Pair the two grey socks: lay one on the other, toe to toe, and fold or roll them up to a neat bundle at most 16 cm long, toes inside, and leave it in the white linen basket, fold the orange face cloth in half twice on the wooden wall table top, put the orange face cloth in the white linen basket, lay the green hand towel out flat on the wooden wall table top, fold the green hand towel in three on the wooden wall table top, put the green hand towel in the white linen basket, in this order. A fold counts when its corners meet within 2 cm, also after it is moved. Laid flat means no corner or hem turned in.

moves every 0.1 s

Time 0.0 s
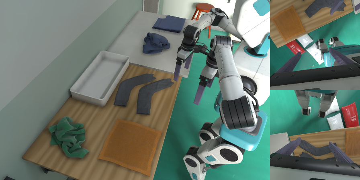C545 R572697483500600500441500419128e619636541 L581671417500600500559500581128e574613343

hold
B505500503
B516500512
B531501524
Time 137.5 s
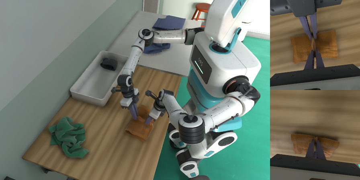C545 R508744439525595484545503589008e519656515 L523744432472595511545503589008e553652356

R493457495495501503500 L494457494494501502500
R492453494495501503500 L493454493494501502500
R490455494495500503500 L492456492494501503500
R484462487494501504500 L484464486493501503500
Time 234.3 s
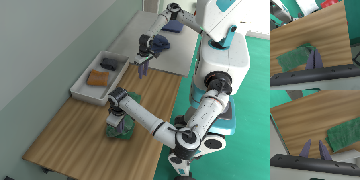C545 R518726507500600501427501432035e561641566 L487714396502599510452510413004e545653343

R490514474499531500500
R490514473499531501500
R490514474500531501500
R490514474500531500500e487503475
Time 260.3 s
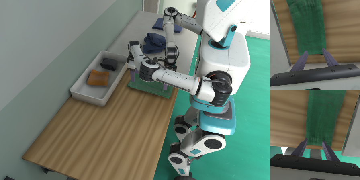C545 R556733496504599510533489594066e559646564 L505733515504599513468514406066e519651434

R494500486501499500500 L496500484495500501500e499494497
R498500496
L500500501
hold
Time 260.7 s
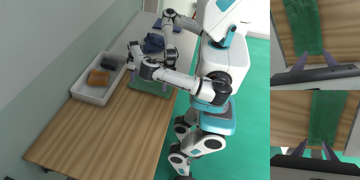C545 R555733494504599511532489594066e556646559 L505733512504599510468511406066e519650433

hold
hold
R501512500500500500497 L500512499500500500497
R502525501500500500497 L500525498500500500497
R501530501 L500531499
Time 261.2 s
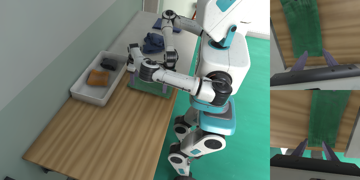C545 R556738494504599511532489594066e556650559 L505738512504599510468511406066e519653434

R501530501 L500530500
R501527501 L500527500
R500522500500500500493 L500522500501500500494
R500513501 L500513501
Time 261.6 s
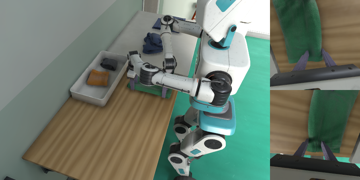C545 R556749494504599511532489594056e555657558 L505750512504599511468512406057e520660435

R501507503501500500495 L500506501501500500493
R501508504502500499500 L501505503
R502507507503501499492 L501505502500500500493
R503507508504501499500 L501505503501500499500
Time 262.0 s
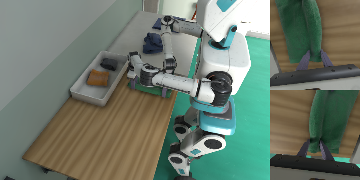C545 R556749494503599511532489594044e555657558 L505750513504599513468514406044e520660435

R503507509504500498492 L501505502501500499492
R503507509504500497500 L502505504501500499500
R503507509505500498492 L501505503501500499493
R503507509505500498500 L502505504502500499500
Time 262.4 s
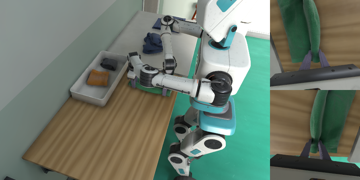C545 R556749496504599514532485594031e554657557 L506750515506598517468518407030e519661434

R504507509505500498490 L501505503502500499490
R504507510504500498490 L502505505501500499490
R504506510503500498490 L502505505500500500490
R504506510502501499490 L502505505499500500490
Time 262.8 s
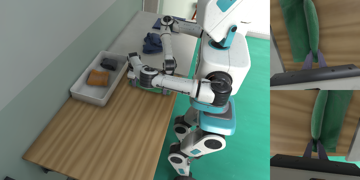C545 R557749498506598518532481593019e554656556 L506750516506598520468521407020e519661434

R504505509501501499490 L502504504499500500490
R503505507501500499490 L502504503500500500490
R502505505501500499492 L501505502500500500491
R502505504501500499492 L501505501499500500491
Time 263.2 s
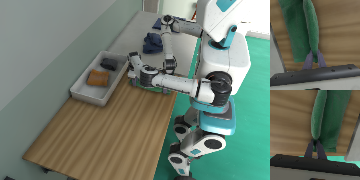C545 R557749500505598518532481593015e555656558 L507749517506598520468521407018e519661434

R502505503501500499493 L501505501499500500491
R502505503501500499493
R502505503501501499493
hold
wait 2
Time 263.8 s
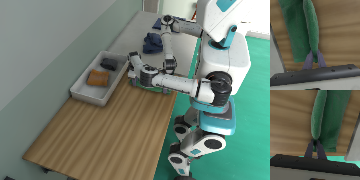C545 R557749500505598518532481593014e555656558 L507749517506598519468520407018e520661435

R503493506500500499500 L502493504499500500500
R503480510499500500500 L504480507498500500500
R503467512497499500500e514475520 L504467510497500501492
R502458513496498500500 L502457510496498501492
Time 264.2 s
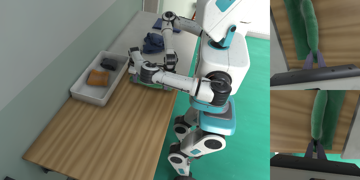C545 R558741503505599516532483593013e558650563 L508741520506598517468518407016e520657437

R499453515496496501500 L498453507495496501492
R495452517496494501500 L493452504495493501500
R491453518496491501500 L488452501495491501500
R488454519496488501500 L484454498495488501500
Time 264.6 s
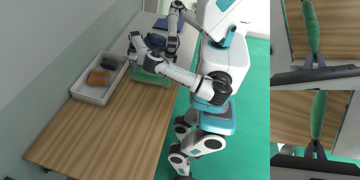C545 R556720510502600509523490597013e571639576 L505720522503599510477510403016e524646443

R480461519497485500500 L478460494497485501500
R473469519499483500500 L472469489498483502500
R468478518500482500500 L468479486500482501500
R466485517501481501500 L468486485501482500500
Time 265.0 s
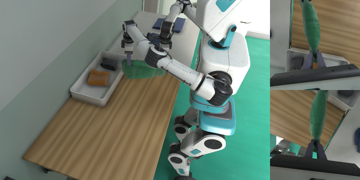C545 R545705518500600506499494600013e578636581 L494706517499600507502507400015e526640445

R465490516502481501500e496497496 L468490484502483501500
R464492516503482501500 L468491483503483502500
R463493515503482501500 L470493484504482502500
R463495515503481502500 L472495485503482502500
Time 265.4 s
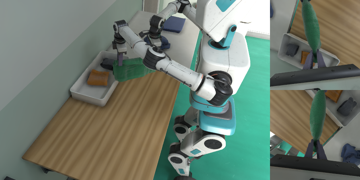C545 R529701525497600509472491596013e575635579 L480701510495599511529512405015e523638439

R463497515503481502500 L474497485503482502500
R462498514502482502500 L475498486503483502500
R461499513502482502500 L476499486503483502500
R460500513503481502500 L477500486503482502500
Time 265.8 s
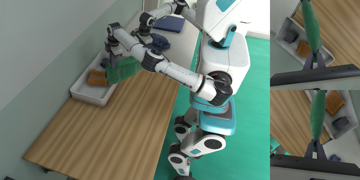C545 R512700531493599511448487584013e571637576 L469700503489599513553517417014e521638434

R460501513503481502500 L478500487503482502500
R459500512503482503500 L478500487503482502500
R457500511502482503500 L478500489503483503500
R456500510502482503500 L480500490503483504500
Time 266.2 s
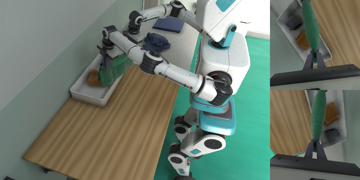C545 R493700536487599511427483566013e565639570 L459700498482597514572523435013e520638431

R454500509502482504500 L480500490504482504500
R453500508502482504500 L480500491504482504500
R451501507503482505500 L478500492504483504500
R450501506504483507500 L475502491504485506500
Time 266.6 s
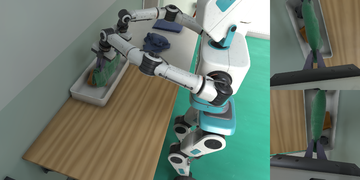C545 R473701540480597509413478544013e557641559 L450700493473595514585531458013e519638429

R450504503505487511500 L469505492505488509500
R452506500506492515500 L465507494505492511500
R460507499506496515500 L466507495504496511500
R469506498505499514500 L472506497503499511500
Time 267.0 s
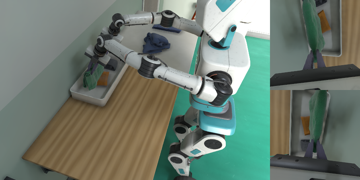C545 R453703540462591513414460530013e552645550 L436703490458589515585545471013e518641427

R483503498503500509500 L484503498502500507500
R494501499
R499499500
hold
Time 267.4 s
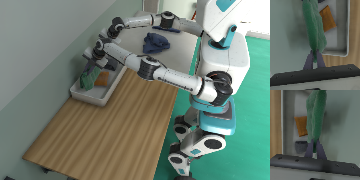C545 R449704539455588515417452529013e551647549 L432704490452586517582550472013e517642425

hold
hold
hold
hold
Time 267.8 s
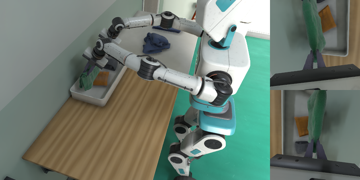C545 R449704539455588515417452529013e551647549 L432704490452586517582550472013e517642426

hold
hold
hold
hold
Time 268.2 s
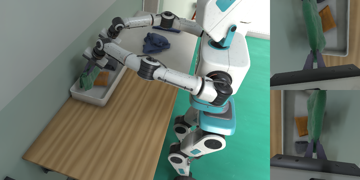C545 R449704539455588515417452529013e551647549 L432704490452586517582550472013e517642426

hold
hold
hold
R499500500501500501500 L499501501500500501500
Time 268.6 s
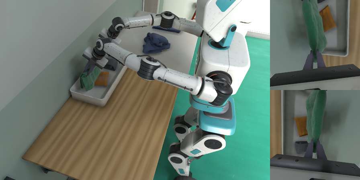C545 R449704539455588515417452529013e551647549 L432704490452586517582550472013e517642426

R497501501503500505500 L495504501501500504500
R494502503504500510500 L492507502502500508500
R492503504504500513500e509498518 L491509503504500511500e497495488
R491503504505500514500 L491510503505500513500e498494486
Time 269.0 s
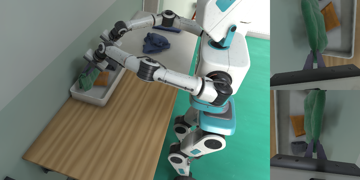C545 R446705540444581519424441526013e554646555 L429707491444581519576559474013e517641423

R491503503505500515500 L490510503506500514500e497500487
R491503503505500514500 L490511503506500514500e496507489
R492503503505500513500 L492511503505500513500e496512491
R493502503504500511500 L493508503504500512500e497514492
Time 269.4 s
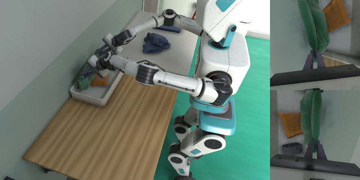C545 R442706542429566525438424521013e556648559 L425712492429566524562575479013e515644418

R496501502503500507500 L496504502503500507500
L498500501501500503500
hold
hold
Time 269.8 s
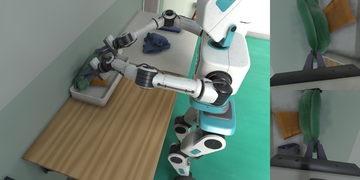C545 R441707542425560526443420520013e556649560 L424713492425560526557580481013e515646417

hold
hold
hold
R499499499
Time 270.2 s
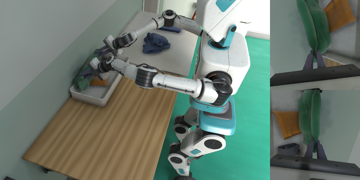C545 R441707542425561526443420520013e556649560 L424713492425560526557580481013e515646417

hold
hold
hold
hold
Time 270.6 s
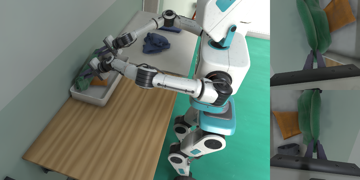C545 R441706542425561526443420520013e556649559 L424713492425560526557580481013e515646417

hold
hold
hold
hold
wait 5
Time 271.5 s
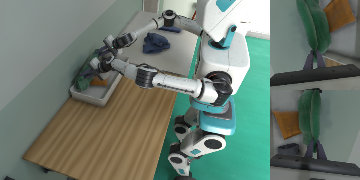C545 R441706542425561526443420520013e556649559 L424713492425560526557580481013e515646417

R500505501 L499510500e499511499
R499510501 L499520500e498521499
R500513500500500500500 L500526499500500500500e498525498
R504514498499500498500 L503525498499500498500e499521498
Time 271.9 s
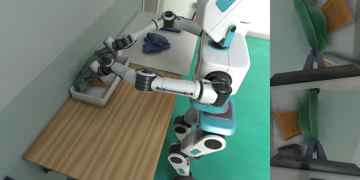C545 R441710542425561526442421520013e556651559 L424720492425561526558579480013e514653416

R515513495498500494500 L514519494498500494500e498515492
R525512492496500490500 L524513490496500490500e498505485
R528513491495500487500 L527510488495500488500
R527517491495500486500 L527512489494500486500
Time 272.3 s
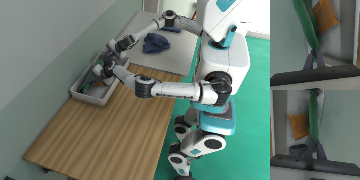C545 R450716539434572522432430523013e557650561 L433727489434571523567570477013e514657412

R524520492495500485500 L524513490494499484500
R522523493495501484500 L522515491494499484500
R519524494494501484500 L519517493494500484500
R515524495494500485500 L515519495494500484500
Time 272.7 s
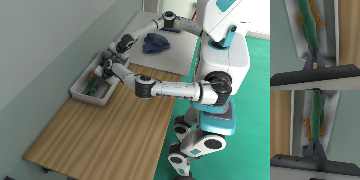C545 R460726536452586517419450529013e556652560 L442733486452586517582551472013e514657413

R509525496495500486500 L509519497495500486500
R504524498496500488500 L504519498495500489500
R500522499497500491500 L500519500497500493500
R496519501498500494500 L497517502499500497500
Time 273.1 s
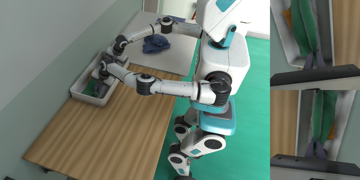C545 R462736535469595511411467531013e552658553 L445742485468594511589534469013e516663423

R497511501499500497500 L497510501
hold
hold
hold
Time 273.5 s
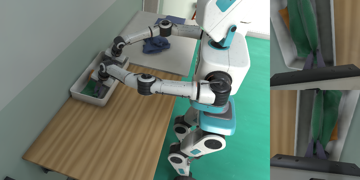C545 R461739535472595510410470531013e551660549 L444744485468594511589534469013e517665425

R498489501502500504500 L498488500500500502500
R496476502503500508500 L496475501501500504500
R496465502504500511500 L496464501503500508500
R495461502505500513500 L495460502505500512500
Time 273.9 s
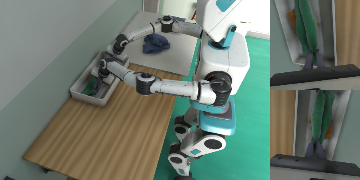C545 R460730535462591513414459530013e554655556 L443735486462591513586541470013e515659419

R492459503505500514500 L492459503505500514500
R488460504505500514500 L489460505505500514500
R484463506505500515500 L484462506506500515500e500480486
R480467507506500516500 L479466507506500516500
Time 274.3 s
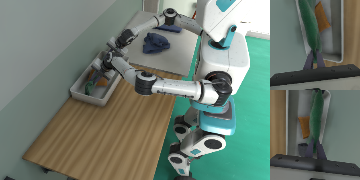C545 R455712537443580520425439526013e557646561 L438717487443580520575561474013e514649411

R474476509506500516500 L475477510506500516500
R471487511506500515500 L471490511506500515500
R472500510505500512500 L472504510505500513500
R477509509504500510500 L477515508503500510500
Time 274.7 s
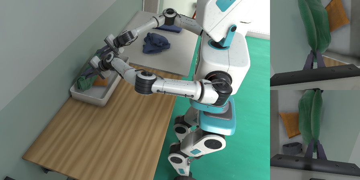C545 R443706541427564526440423521013e556647560 L426712492427564525560577480013e514651412

R487516505502500507500 L487522505502500506500
R496519502 L496525502501500503500
R504520499500500500500 L503524498500500501500e500517500
R509520497499500498500e500504501 L508521497499500498500e501513495
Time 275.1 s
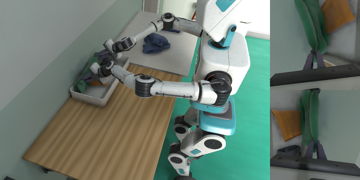C545 R440714542424559527444419519013e555653559 L423722493424559526556581481013e514659415

R511519496499500496500 L511516495499500496500
R511515496498500495500 L511513495499500496500
R508510497 L507508497
L503503500499500499500
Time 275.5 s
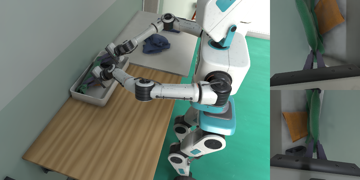C545 R444721540427564525440423521013e555654559 L427728491427563526560577480013e514662413

hold
hold
hold
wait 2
R506500498500500499500 L506495497
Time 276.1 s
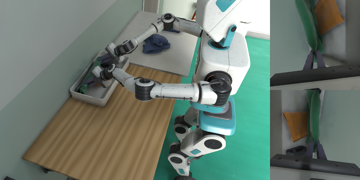C545 R445721541427564525440423521013e555654559 L427728491427564525560577479013e514661413

R513500495 L513490495500500499500
R516499495500500499500 L516488494499500498500
R516499494499500498500 L516490494499500498500e499498485
R517502494499500497500 L516495494499500498500e500502484
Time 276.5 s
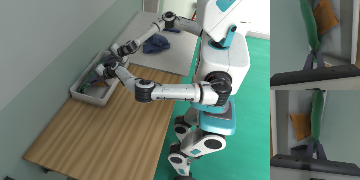C545 R451721539428565525438424521013e558652563 L434723489428565525562576479013e514659407

R517506493499500497500 L517500493499500497500
R516509494499500497500 L516504494499500496500
R514510495499500496500 L514508495499500496500
R509506497499500497500 L509507497
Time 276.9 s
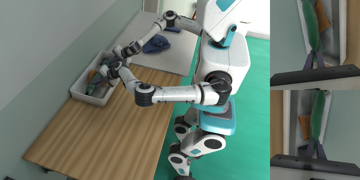C545 R458724536432569524435428522013e559652565 L441725486432569524565572478013e514659403

hold
hold
hold
hold
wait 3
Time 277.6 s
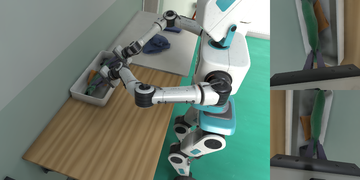C545 R459724536432570523434428523013e559652565 L442726486432569524566572478013e514659402

R497492501 L496492501
R493484502 L493483503
R491479503 L491477503
R489478504 L490477503
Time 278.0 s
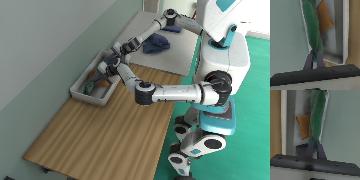C545 R456717537432570523434428523013e559649565 L438718487432569524566572478013e513657403

R488478504e499496498 L488477504e500487508
R487479505e498491495 L487478505
R485481506e497488492 L485479506
R483483507e495494491 L483483506
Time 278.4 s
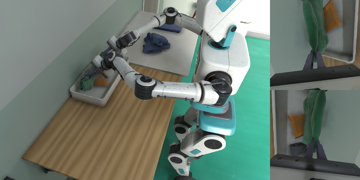C545 R449708539432570523434428523013e558646562 L432709489432570524566572477013e514652407

R481490507 L481489507
R479497508 L480496508
R479501507 L480501507
R482502507 L482502506
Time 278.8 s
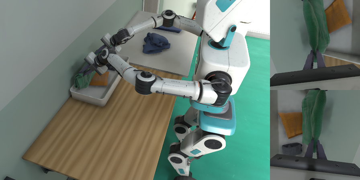C545 R440707542433570523434429523013e554647556 L423707492432570524566572477013e514653416

R490501504 L489501504
R497500501
hold
hold
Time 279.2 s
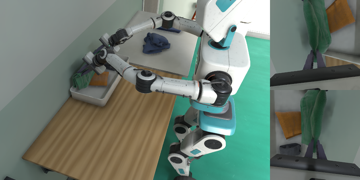C545 R439707542432570523434428523013e553649554 L422707493432569524566572477013e515654419

hold
hold
hold
hold
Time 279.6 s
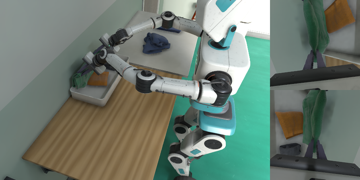C545 R439707543432570523434428523013e553649554 L422707493432569524566572477013e515654419

L500500501
hold
hold
hold
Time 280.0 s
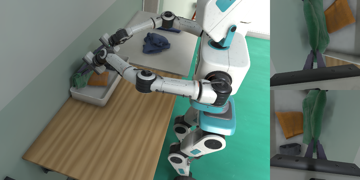C545 R439707543432570523434428523013e553649554 L421707493432569524566572478013e515654419

hold
hold
hold
hold
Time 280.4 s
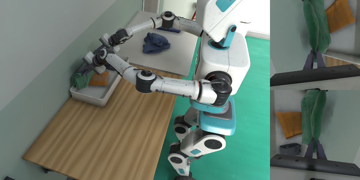C545 R439707543432570523434428523013e553649555 L422708493432569524566572477013e515654419

hold
hold
hold
hold
